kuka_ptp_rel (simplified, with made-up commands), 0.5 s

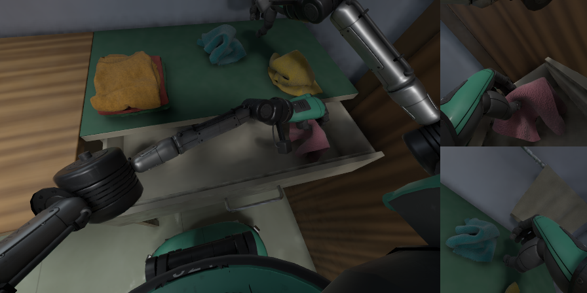R joints 53 54 -30 109 35 -57 36, 658 -259 910, 42 6 -91, 91 5 42, 35, tips 15 22 125, 21 71 125, 4 72 125, -12 72 121, -27 74 109. L joints 63 -13 -79 65 87 -24 -44, 390 -378 764, -1 -57 -82, -1 82 -57, 6, tips 17 -38 123, 22 -61 125, 5 -58 126, -12 -53 122, -28 -55 109. Torso joints 157. Base. Head -14 49. Camera 174 -19 1176, 44 -16 -88, -24 -97 6

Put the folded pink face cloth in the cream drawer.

R: PTP_REL {A1 0.12, A2 0.03, A3 0.06, A4 0.10, A5 0.07, A6 -0.14, A7 0.00}
L: PTP_REL {A1 -9.07, A2 -5.07, A3 8.97, A4 -11.05, A5 19.80, A6 -2.88, A7 -35.05}
L: GRIP(0.0)
